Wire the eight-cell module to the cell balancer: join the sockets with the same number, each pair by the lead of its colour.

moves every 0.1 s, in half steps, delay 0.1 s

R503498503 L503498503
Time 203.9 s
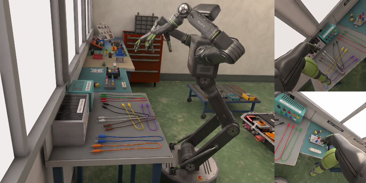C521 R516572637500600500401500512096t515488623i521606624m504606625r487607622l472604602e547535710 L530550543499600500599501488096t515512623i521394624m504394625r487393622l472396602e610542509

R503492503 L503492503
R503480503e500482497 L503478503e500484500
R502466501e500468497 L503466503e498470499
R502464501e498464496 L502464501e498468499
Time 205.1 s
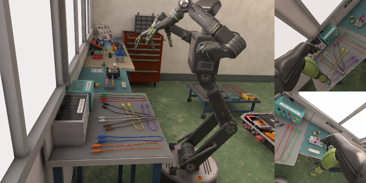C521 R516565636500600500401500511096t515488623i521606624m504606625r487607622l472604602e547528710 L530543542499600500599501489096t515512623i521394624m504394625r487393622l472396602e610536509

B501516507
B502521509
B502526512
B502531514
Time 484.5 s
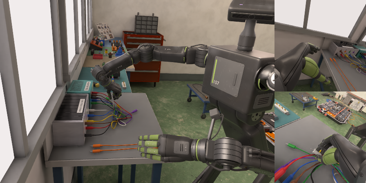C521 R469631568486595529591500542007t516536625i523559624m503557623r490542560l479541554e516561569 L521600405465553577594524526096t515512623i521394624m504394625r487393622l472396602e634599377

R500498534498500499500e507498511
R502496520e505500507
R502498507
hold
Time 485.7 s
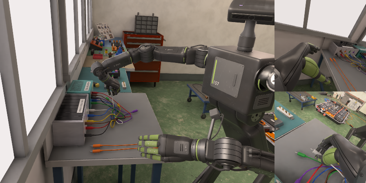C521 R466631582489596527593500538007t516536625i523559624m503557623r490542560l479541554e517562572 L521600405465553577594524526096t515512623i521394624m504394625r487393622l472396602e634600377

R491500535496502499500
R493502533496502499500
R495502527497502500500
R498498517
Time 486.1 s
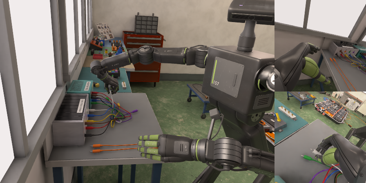C521 R464631589490597524593500536007t516536625i523559624m503557623r490542560l479541554e516564570 L521600405465553577594524526096t515512623i521394624m504394625r487393622l472396602e634600377

hold
hold
hold
R501500511
R502504523500498500500
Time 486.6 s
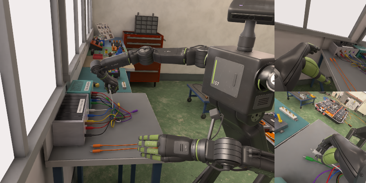C521 R463631590490597524593501536007t516536625i523559624m503557623r490542560l479541554e516565569 L521600405465553577594524526096t515512623i521394624m504394625r487393622l472396602e634600377

R501506530
R498506533500498500500
R498506533500496500500
R501506533
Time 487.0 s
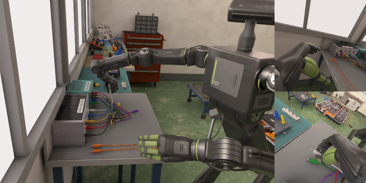C521 R463633596490597524593500537007t516536625i523559624m503557623r490542560l479541554e516568567 L521600405465553577594524526096t515512623i521394624m504394625r487393622l472396602e634600377

R504506529
R503504524502498501500e497528466
R504500514e497520476
Re499508492
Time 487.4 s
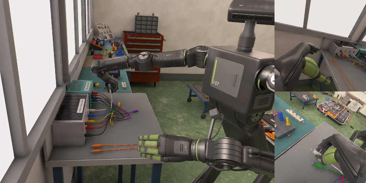C521 R462635602490597524592500539007t516536625i523559624m503557623r490542560l479541554e515573562 L521600405465553577594524526096t515512623i521394624m504394625r487393622l472396602e634600377

hold
hold
R507500514498496499500
R509504526498492499500
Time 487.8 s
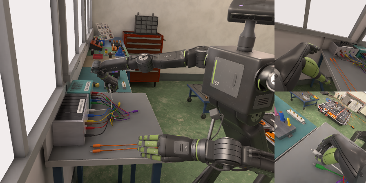C521 R462635603489597524592500539007t516536625i523559624m503557623r490542560l479541554e515574561 L521600405465553577594524526096t515512623i521394624m504394625r487393622l472396602e634600377

R511508533498490499500e505492534
R513508534496490499500e511486546
R515506534496490499500e511486549
R514506533496490499500e510492538
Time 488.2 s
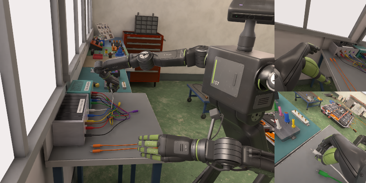C521 R464637610489597521589500546007t516536625i523559624m503557623r490542560l479541554e517572568 L521600405465553577594524526096t515512623i521394624m504394625r487393622l472396602e634600377

R512506532497490500500
R512506526498492499500
R508500515
R505498507500498500500
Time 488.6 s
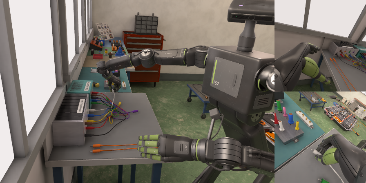C521 R466639616489598518586500551007t516536625i523559624m503557622r490542560l479541554e519570575 L521600405465553577594524526096t515512623i521394624m504394625r487393622l472396602e634600377

hold
hold
hold
R505500494497494497500
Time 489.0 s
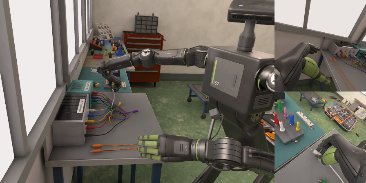C521 R466639616489598518586500552007t516536625i523559624m503557622r490542560l479541554e520570576 L521600405465553577594524526096t515512623i521394624m504394625r487393622l472396602e634600377

R507502485495488496500
R511506472492478493500
R514510465488472492500
R514512462487468491500
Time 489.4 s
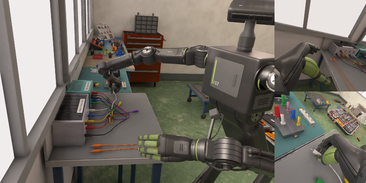C521 R467641612491599512579500561007t516536625i523559624m503557623r490542560l479541554e521567580 L521600405465553577594524526096t515512623i521394624m504394625r487393622l472396602e634600377

R511512462489468491500
R507510467492476493500
R504508477494484495500
R503504490497492497500
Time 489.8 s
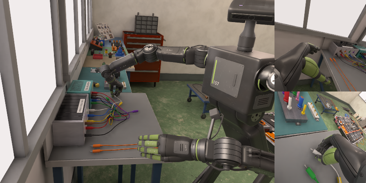C521 R469644604495600504565501576007t516536625i523559624m503557623r490541560l479541554e524565585 L521600405465553577594524526096t515512623i521394624m504394625r487393622l472396602e634600377

hold
hold
hold
Rt501518494i499492497m501494497
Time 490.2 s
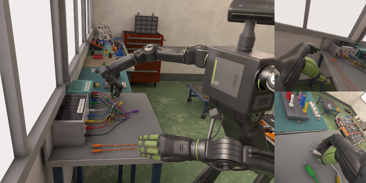C521 R469644604495600503563501577007t516536625i523559624m503557623r490542560l479541554e524565586 L521600405465553577594524526096t515512623i521394624m504394625r487393622l472396602e634600377

Rt500505498i500498499m500498499
Rt500499500i500501500m500499500
Rt500497500i501503500m500499500
Rt500496500i501505501
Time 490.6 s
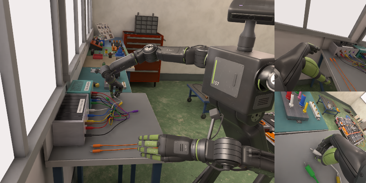C521 R469644604495600503563501577010t517534625i523560624m503558623r490541560l479541554e524565586 L521600405465553577594524526096t515512623i521394624m504394625r487393622l472396602e634600377

hold
Rt499492499i498504500m502487482r500500502l500500502
Ri496501500m502484467r500500503l500499504
Rt498493499i494501500m503489469r500500503
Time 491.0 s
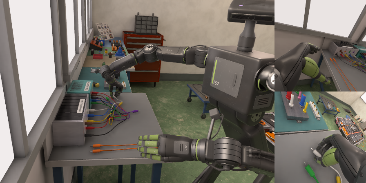C521 R469644604495600503563501577015t517527625i523565625m504549613r490541561l478540555e524565586 L521600405465553577594524526096t515512623i521394624m504394625r487393622l472396602e634600377

Rt498498499m501496475
R504494498502498501500t499501500i497501500m500500486r500500502l500500501
R505488497506498505500t500503500i498501500m500501489l500500501
R507482495511500512500i498501500r500500502
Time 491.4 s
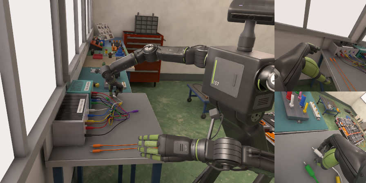C521 R469644604495600504563500578014t515524624i517566625m506542580r490541564l478540558e524564586 L521600405465553577594524526096t515512623i521394624m504394625r487393622l472396602e634600377

R512478492516500521500m500500498r500499501l501500501
R516478490521500528500m500500499r500499501
R519482487524500531500m500501499r500499501
R516486487523500528500m500501499
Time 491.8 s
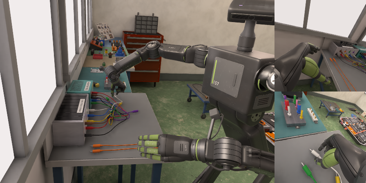C521 R471640602478596517563501578013t515527624i516566625m506542576r490541565l479539559e529561593 L521600405465553577594524526096t515512623i521394624m504394625r487393622l472396602e634600377

R512490489519502521500m500501499
R509494492513502516500m500500499
hold
hold
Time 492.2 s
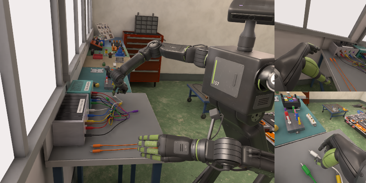C521 R472638601464589528563501578013t515527624i516566625m506543575r490540566l479540559e531560596 L521600405465553577594524526096t515512623i521394624m504394625r487393622l472396602e634600377

hold
R502498501498504499500
R499498502498510499500
R496500505498520496500
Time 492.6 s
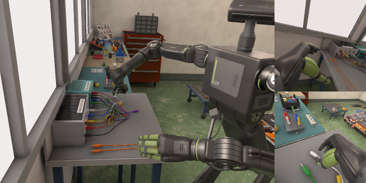C521 R472638601465589529565501576013t515527624i516566625m506543575r490540566l479540559e531560596 L521600405465553577594524526096t515512623i521394624m504394625r487393622l472396602e634600377

R495504506498528496500
R493508505495528496500
R495512503495526496500
R497516503498516499500
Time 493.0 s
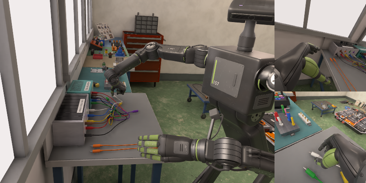C521 R471640602474591532578500562013t515527624i516566625m506543575r490540566l479540559e527562590 L521600405465553577594524526096t515512623i521394624m504394625r487393622l472396602e634600377

R502520501
R502514501
hold
hold
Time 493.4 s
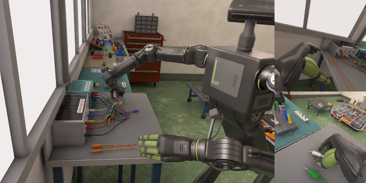C521 R470644603476591533581500559013t515527624i516566625m506543575r490540566l479540559e525565586 L521600405465553577594524526096t515512623i521394624m504394625r487393622l472396602e634600377

hold
R505500497503494503500t500504500i500497500
R505504494508488507500
R504504495t500504500i500497500
R504502498502496501500t499504500i500497500
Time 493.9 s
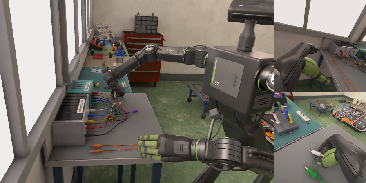C521 R470644602473590535578500562010t517529624i516564625m506543575r490540566l479540559e525565587 L521600405465553577594524526096t515512623i521394624m504394625r487393622l472396602e634600377

Rt498504500i500496500
R504500501500500500500t498505500
Rt498506500i500495500
Rt498506499i500495500
